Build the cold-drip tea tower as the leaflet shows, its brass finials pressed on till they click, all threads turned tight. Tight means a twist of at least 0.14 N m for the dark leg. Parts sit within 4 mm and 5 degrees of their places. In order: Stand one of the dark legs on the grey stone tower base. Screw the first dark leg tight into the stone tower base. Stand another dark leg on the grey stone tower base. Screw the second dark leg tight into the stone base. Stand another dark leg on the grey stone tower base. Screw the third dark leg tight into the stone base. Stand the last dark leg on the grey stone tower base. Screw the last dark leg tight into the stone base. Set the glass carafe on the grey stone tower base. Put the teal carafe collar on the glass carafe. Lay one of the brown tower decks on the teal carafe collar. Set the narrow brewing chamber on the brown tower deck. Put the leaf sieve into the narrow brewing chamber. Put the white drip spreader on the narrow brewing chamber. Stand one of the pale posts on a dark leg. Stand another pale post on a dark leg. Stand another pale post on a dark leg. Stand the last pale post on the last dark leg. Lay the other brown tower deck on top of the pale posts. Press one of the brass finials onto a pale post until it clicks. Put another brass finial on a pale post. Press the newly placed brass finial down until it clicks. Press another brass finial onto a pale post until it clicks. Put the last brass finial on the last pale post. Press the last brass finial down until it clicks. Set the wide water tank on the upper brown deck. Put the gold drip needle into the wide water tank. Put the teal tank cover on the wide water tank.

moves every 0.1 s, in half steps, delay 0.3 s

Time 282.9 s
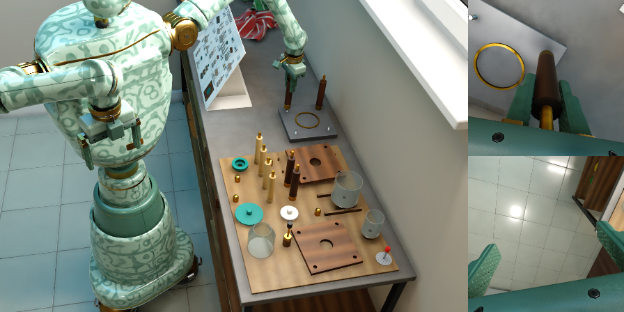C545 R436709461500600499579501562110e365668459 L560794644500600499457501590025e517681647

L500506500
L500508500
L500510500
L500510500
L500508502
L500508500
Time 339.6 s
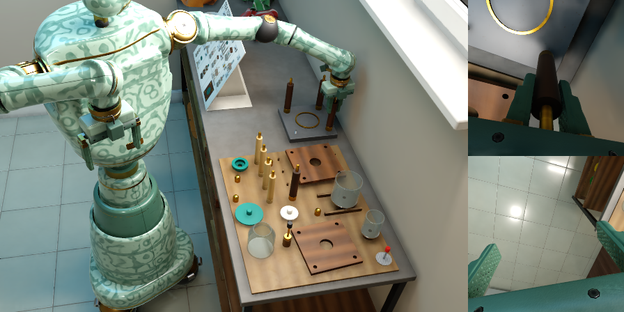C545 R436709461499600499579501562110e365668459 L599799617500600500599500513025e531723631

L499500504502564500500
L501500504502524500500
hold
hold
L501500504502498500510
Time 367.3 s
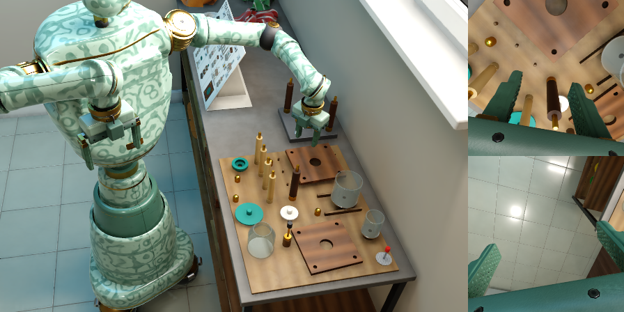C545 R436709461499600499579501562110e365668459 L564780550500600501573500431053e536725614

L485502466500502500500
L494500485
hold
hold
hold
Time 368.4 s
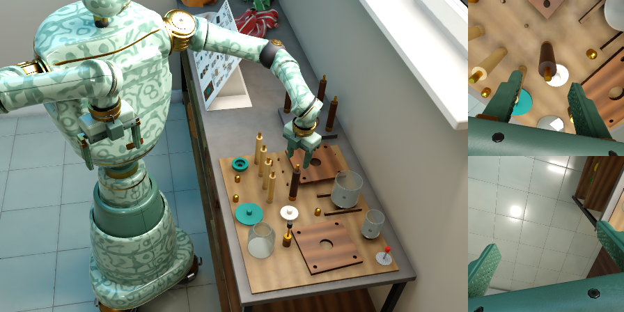C545 R436709461500600499579501562110e365668459 L558784533500600500570500429053e536730602

L498556500
L498546502
L498534502
L500522500
L500510500
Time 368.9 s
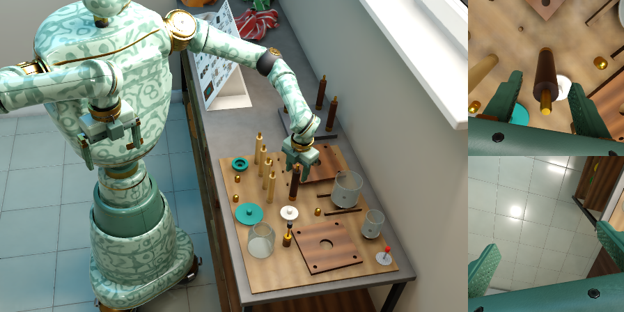C545 R436709461500600499579501562110e365668459 L558800533500600500570501429053e533736600

hold
hold
L500500502500500500461
hold
hold
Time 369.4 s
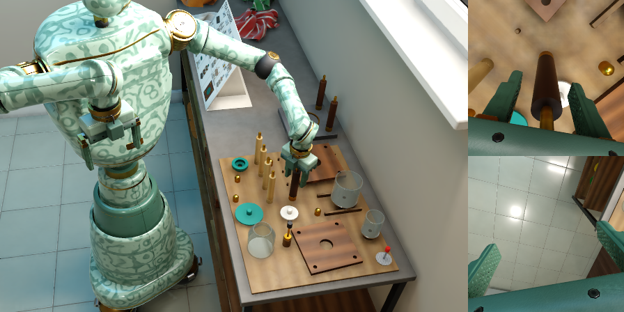C545 R436709461500600499579501562110e365668459 L558804533500600500570500429053e533738600

hold
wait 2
L498486500
L499470504500498500500
L502450516500490500500
L504438530500480500500
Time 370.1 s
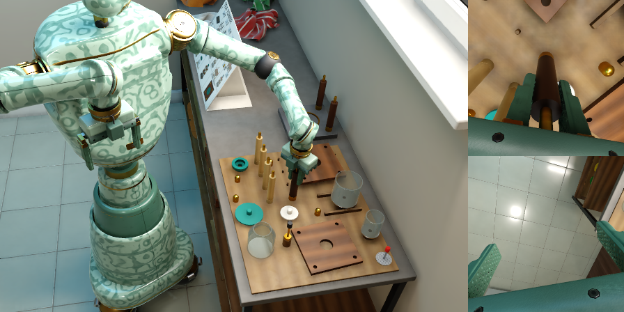C545 R436709461499600499579501562110e365668459 L558804533500600500570500429025e533738600

L506448544500470500500
L507468554500464500500
L506484560500462500500
L506490560500462502500
L508494559500462502500
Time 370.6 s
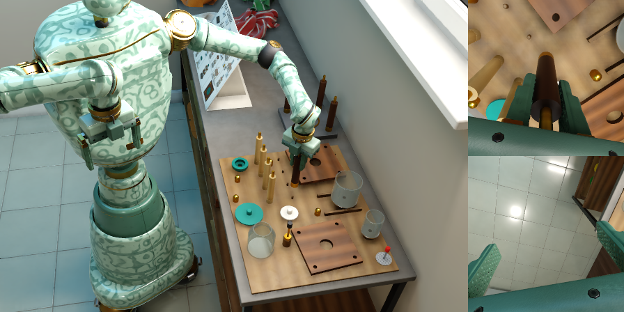C545 R436709461500600499579501562110e365668459 L559792541501600500583500444025e535731609

L508496559500462500500
L508496559500462500500
L508496559500462500500
L508496557500462500500
L506496558500464500500
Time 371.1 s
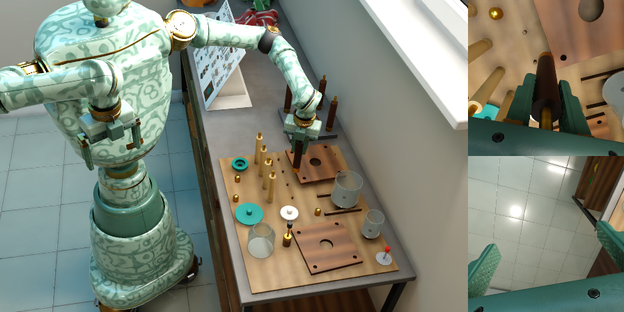C545 R436709461500600499579501562110e365668459 L561790557500600500597500476025e534725623

L506496558500464502500
L508498559500462502500
L508498559500462500500
L508496559500462500500
L506494560500462500500
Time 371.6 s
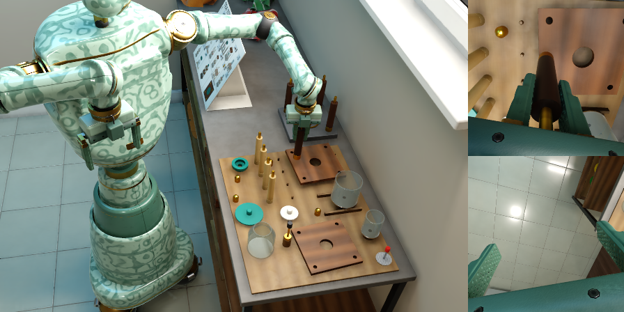C545 R436709461500600499579501562110e365668459 L563790572500600500600500509025e531718634

L506496560500462500500
L508496557500462500500
L508496557500462500500
L508496559500462500500
L508498559500462500500
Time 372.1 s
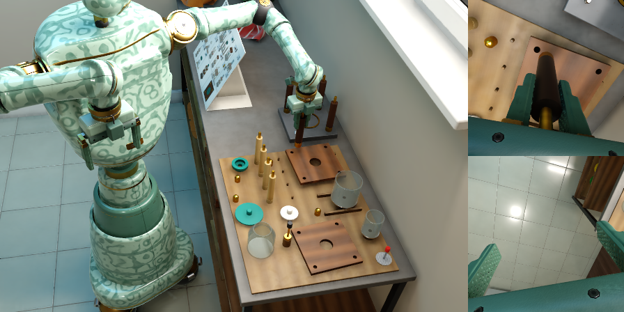C545 R436709461500600499579501562110e365668459 L565789587500600500590500543025e526710643

L508500559500462500500
L508504557500464500500
L505508554500466500500
L506510548500468500500
L505510536500476500500
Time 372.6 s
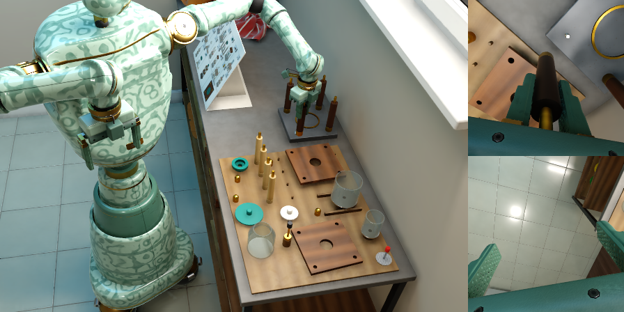C545 R436709461500600499579501562110e365668459 L568790602500600500571500571025e522703649

L501508522500486500500
L500502512
hold
L500498500500500500500
hold
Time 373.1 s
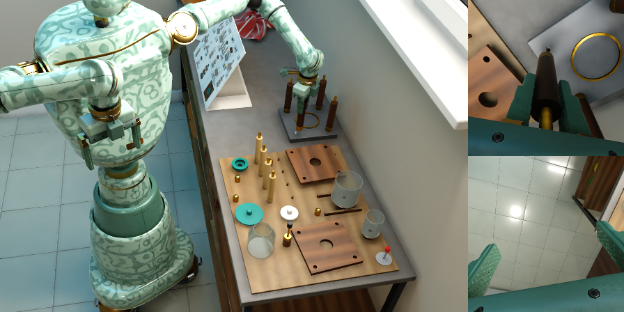C545 R436709461500600499579501562110e365668459 L569792610500600500557500582025e520701650

hold
L494502503
L489506506
L487510506
L489510506
L492506503
L496500503
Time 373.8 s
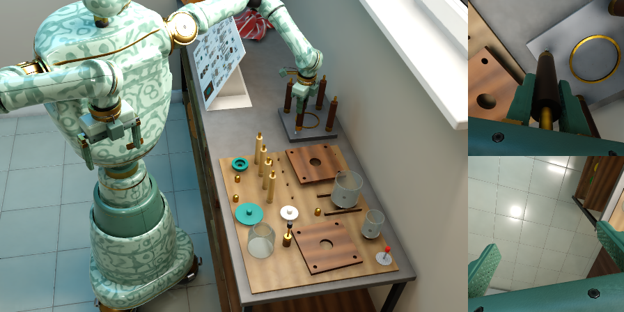C545 R436709461500600499579501562110e365668459 L567793611500600500557500582025e520700651

hold
hold
hold
L498500500
hold
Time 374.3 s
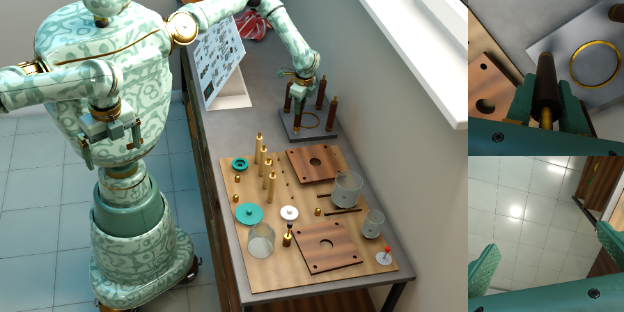C545 R436709461500600499579501562110e365668459 L566795612500600500557500582025e520700651

L498504500
L498508500
L500510500
L500508500
L498508500
L498510500
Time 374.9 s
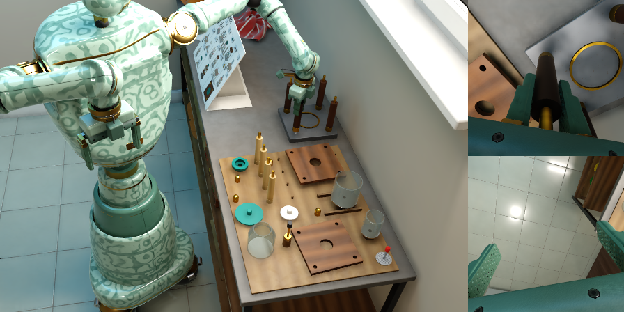C545 R436709461500600499579501562110e365668459 L566796611500600500557500582025e520701651

L498510500
L500508500
L498498500
hold
hold
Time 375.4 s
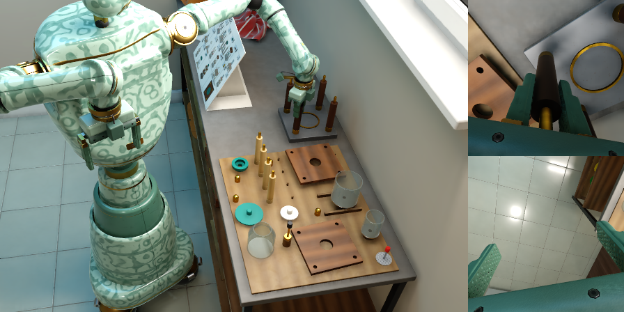C545 R436709461500600499579501562110e365668459 L566798611500600500557500582025e521702650

hold
hold
hold
L498498500500540500500
L498498500500582500500
L498498500500602500500
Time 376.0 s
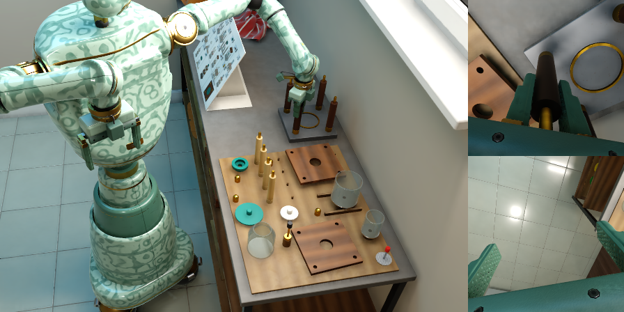C545 R436709461499600499579501562110e365668459 L566798611500600500557500582025e521702650

L498498500500604500500
L498498500500606500500
L498498500500604500500
L498498500500604500500
L498498500500604500500
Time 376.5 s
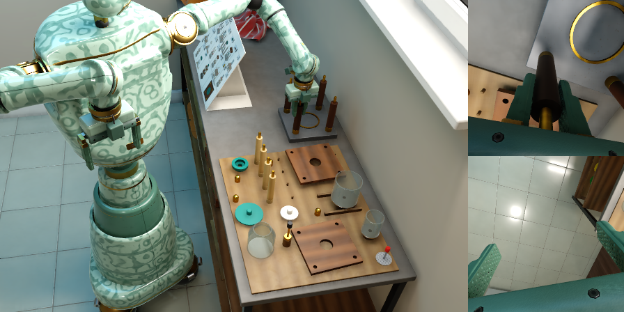C545 R436709461499600499579501562110e365668459 L566799611500600500599500513025e521702650

L498498500500604500500
L498498500500604500500
L498498500500604498500
L498498500500604498500
L498498500500604498500
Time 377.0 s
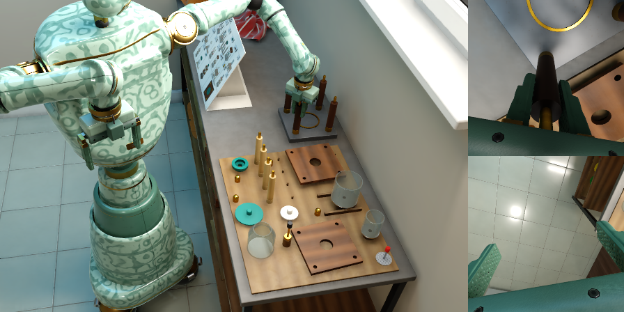C545 R436709461499600499579501562110e365668459 L566799611499600500569500428025e521702650

L498498500500604498500
L498498500500604498500
L498498500500604498500e497504504
L498498500498604498500
L498498500498598498500
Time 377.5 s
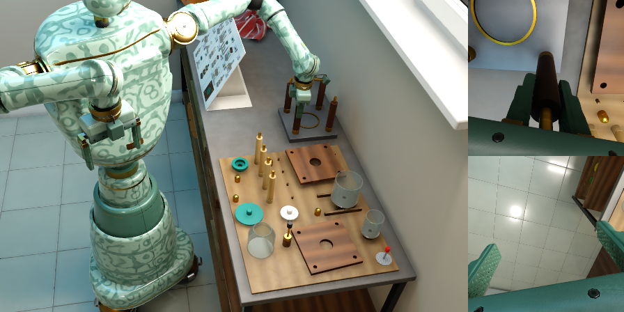C545 R436709461499600499579501562110e365668459 L566799611499600500483500401025e521703650

L498498500498562498500
L498498500498524500500
hold
hold
L498500500500500500510
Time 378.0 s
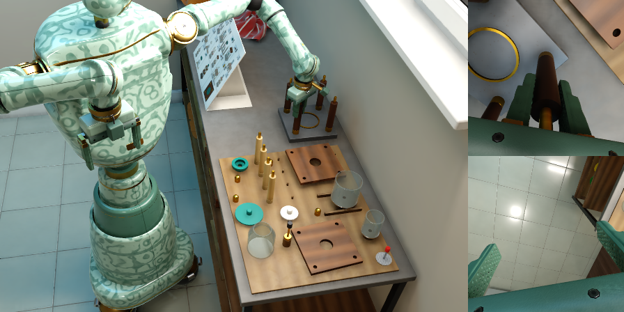C545 R436709461499600499579501562110e365668459 L566799611499600500427500432025e521703651

L498500500500500500509
hold
L500498500
L500498500498492500500
L500498500500456500500
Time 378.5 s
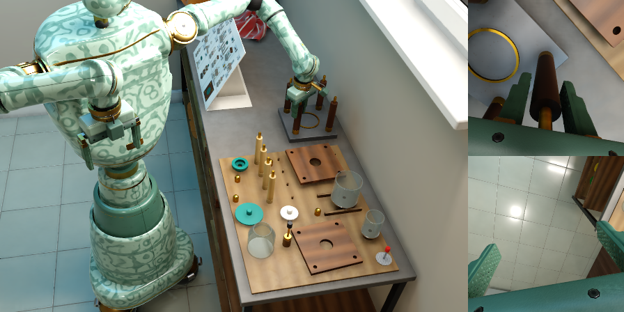C545 R436709461500600499579501562110e365668459 L566799611499600500426500432034e521704651

L500500500500416500500
L500500500500394500500
L498500500500388500500
L498498500500390500500
L498498500500390500500
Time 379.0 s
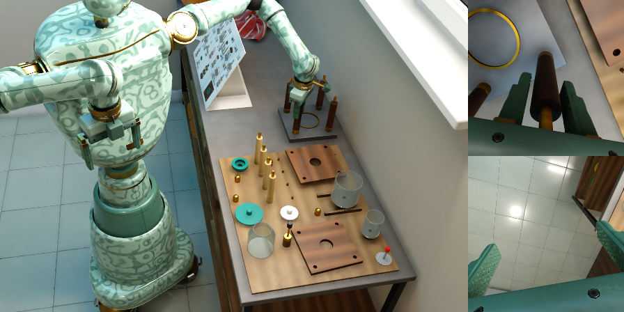C545 R436709461500600499579501562110e365668459 L566799611499600500468500405034e521703650

L500498500500390500500
L500500502500390500500e498502502
L500500502500390500500
L500498500500390500500
L500498500500390502500
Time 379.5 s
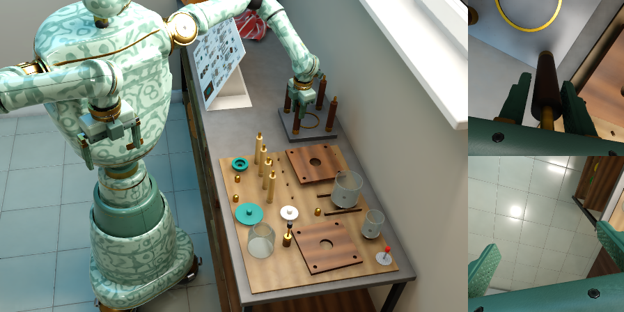C545 R436709461500600499579501562110e365668459 L566799611500600500562500421034e521702650

L498500500500390502500
L498500500500390500500
L500500500500390500500
L500498500500390500500
L500498500500390500500
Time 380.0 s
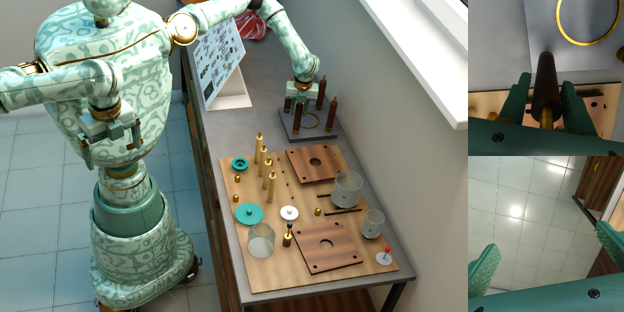C545 R436709461500600499579501562110e365668459 L566799611500600500600500508034e521702650

L498500500500390500500e498500502
L500500500498390500500
L500498500498390500500
L500498500500390500500
L498500500500390502500
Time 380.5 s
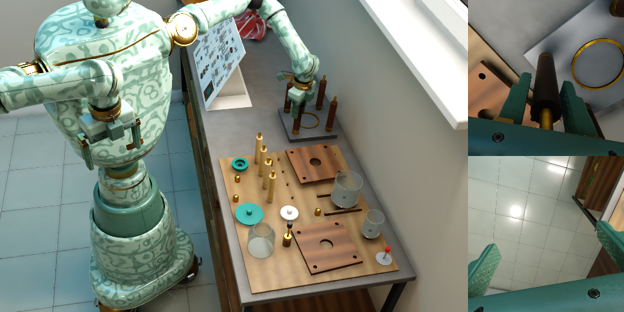C545 R436709461500600499579501562110e365668459 L566799611500600500548500588034e521702650

L498500500500390500500
L498500500500390500500
L500498500500390500500
L500498500500390500500
L500498500500390500500e498502502
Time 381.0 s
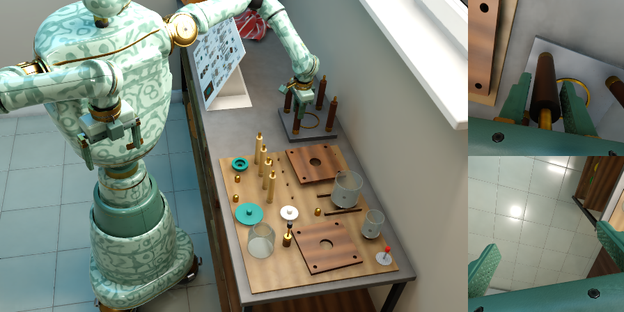C545 R436709461499600499579501562110e365668459 L566799611500600500452500588034e522701649

L500500500498390500500
L500500500498396500500
L498500502500434500500
L500498500500474500500
hold
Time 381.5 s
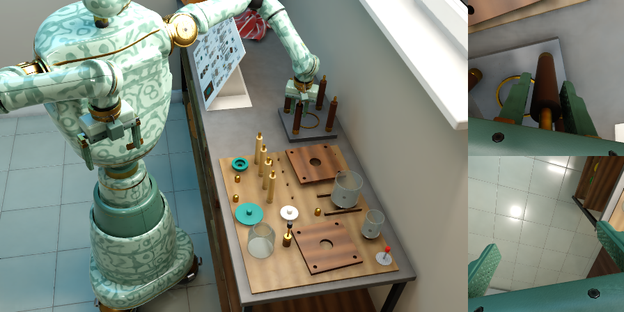C545 R436709461500600499579501562110e365668459 L566799611499600500400499510034e522701649

L500498500500500500481
hold
hold
hold
L498500500500508500500
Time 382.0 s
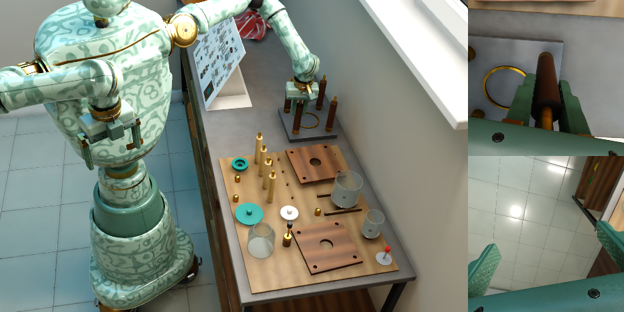C545 R436709461499600499579501562110e365668459 L566799611499600500400499498025e522701649

L498500500500546500500
L498500500500586500500
L498500500500606500500
L498500500500610498500
L498500500500612498500
L498500500500612498500
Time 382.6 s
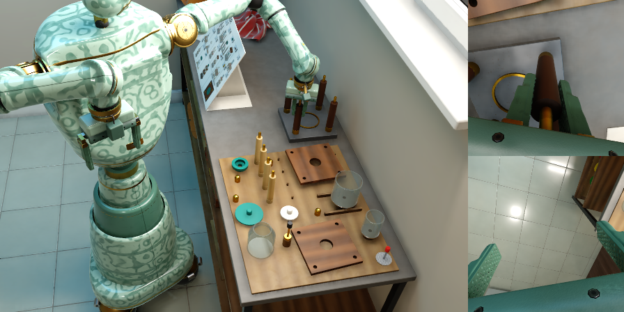C545 R436709461499600499579501562110e365668459 L566799611499600500407499538025e522701649

L498500500500610498500
L498500500500610498500
L498500500500612498500
L498500500500612498500
L498500500500612498500
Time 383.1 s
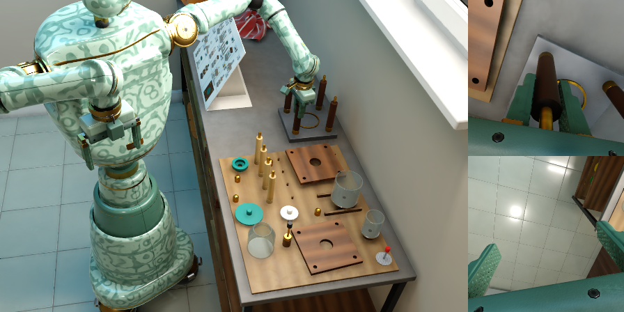C545 R436709461499600499579501562110e365668459 L566799611499600500481500598025e521701649

L498500500500612500500
L498500500500612500500e499510504
L498500500500610500500
L498500500500612500500
L498500500500612500500
